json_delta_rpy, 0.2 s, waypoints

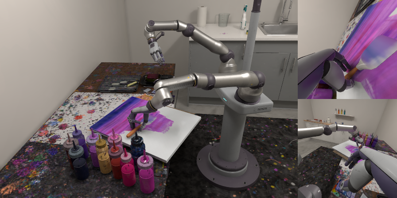R 543 -119 222, -42 22 -88, 35 93 7, 50, tips 16 19 137, 26 85 138, 5 85 138, -11 30 88. L 783 388 58, 32 21 -93, -75 65 -11, 35, tips 16 -26 137, 25 -78 138, 5 -78 138, -11 -30 88. Camera 809 1423 845, -8 -86 -51, -99 13 -6

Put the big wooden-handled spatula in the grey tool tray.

{"right": {"position": {"x": 0.1, "y": 0.1, "z": 0.0}, "grip": 0.48, "thumb": {"thumb_x": 0.1, "thumb_y": -0.4, "thumb_z": 0.0}, "index": {"index_x": -0.2, "index_y": 0.2, "index_z": 0.0}, "middle": {"middle_x": 0.0, "middle_y": 0.2, "middle_z": 0.1}, "ring": {"ring_x": 0.0, "ring_y": 0.1, "ring_z": 0.2}}, "left": {"position": {"x": 0.0, "y": 0.1, "z": -2.3}, "rotation": {"roll": -0.1, "pitch": 0.0, "yaw": 0.0}, "grip": 0.28, "thumb": {"thumb_x": -0.1, "thumb_y": -4.1, "thumb_z": -0.1}, "index": {"index_x": -1.0, "index_y": 6.0, "index_z": 0.0}, "middle": {"middle_x": 0.0, "middle_y": 5.0, "middle_z": 0.0}, "ring": {"ring_x": -0.1, "ring_y": 0.5, "ring_z": -0.7}}}
